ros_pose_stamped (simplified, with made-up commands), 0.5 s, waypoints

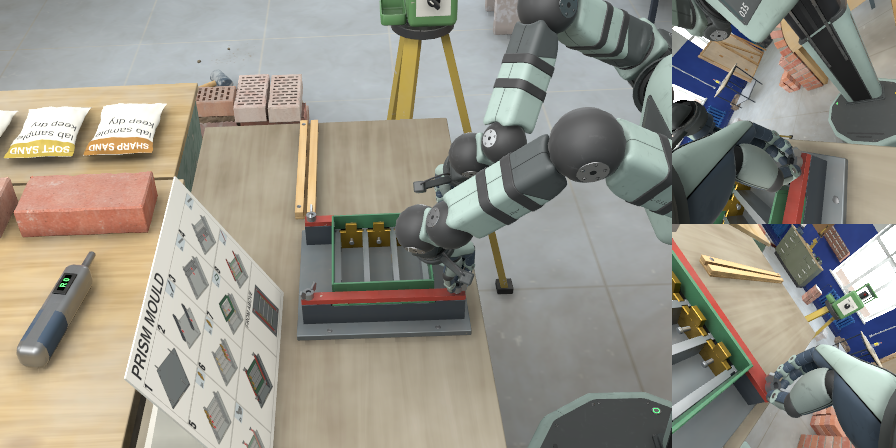R 445 -101 83, -1 0 -100, 15 -99 0, 8, tips 11 28 104, 19 50 106, 5 47 105, -8 36 47. L 448 105 84, 2 -2 -100, 61 80 0, 7, tips 12 -29 104, 20 -52 106, 4 -46 106, -8 -36 47. Base. Camera 581 1163 1065, 4 -78 -63, -100 -1 -5
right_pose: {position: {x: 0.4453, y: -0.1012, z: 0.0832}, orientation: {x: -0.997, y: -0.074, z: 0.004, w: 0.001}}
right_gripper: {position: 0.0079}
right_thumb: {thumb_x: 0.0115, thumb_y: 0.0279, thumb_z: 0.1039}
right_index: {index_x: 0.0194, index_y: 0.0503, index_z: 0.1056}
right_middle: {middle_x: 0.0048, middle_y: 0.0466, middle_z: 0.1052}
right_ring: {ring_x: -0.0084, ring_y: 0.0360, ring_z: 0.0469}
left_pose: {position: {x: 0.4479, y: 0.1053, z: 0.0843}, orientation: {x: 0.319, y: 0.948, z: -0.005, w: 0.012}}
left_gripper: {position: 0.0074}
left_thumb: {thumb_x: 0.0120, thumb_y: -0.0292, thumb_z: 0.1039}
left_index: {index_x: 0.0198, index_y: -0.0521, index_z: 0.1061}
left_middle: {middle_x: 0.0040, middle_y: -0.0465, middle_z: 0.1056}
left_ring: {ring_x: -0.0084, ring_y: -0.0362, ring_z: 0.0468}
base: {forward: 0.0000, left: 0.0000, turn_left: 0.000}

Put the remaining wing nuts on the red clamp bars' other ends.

right_pose: {position: {x: 0.4481, y: -0.0980, z: 0.1089}, orientation: {x: -0.975, y: -0.221, z: 0.003, w: 0.000}}
right_gripper: {position: 0.0117}
right_thumb: {thumb_x: 0.0108, thumb_y: 0.0261, thumb_z: 0.1041}
right_index: {index_x: 0.0203, index_y: 0.0514, index_z: 0.1057}
right_middle: {middle_x: 0.0046, middle_y: 0.0486, middle_z: 0.1058}
right_ring: {ring_x: -0.0084, ring_y: 0.0353, ring_z: 0.0476}
left_pose: {position: {x: 0.4464, y: 0.1094, z: 0.1092}, orientation: {x: 0.177, y: 0.984, z: -0.004, w: 0.003}}
left_gripper: {position: 0.0114}
left_thumb: {thumb_x: 0.0119, thumb_y: -0.0267, thumb_z: 0.1038}
left_index: {index_x: 0.0198, index_y: -0.0531, index_z: 0.1061}
left_middle: {middle_x: 0.0037, middle_y: -0.0485, middle_z: 0.1055}
left_ring: {ring_x: -0.0083, ring_y: -0.0354, ring_z: 0.0474}
base: {forward: 0.0002, left: 0.0001, turn_left: 0.001}
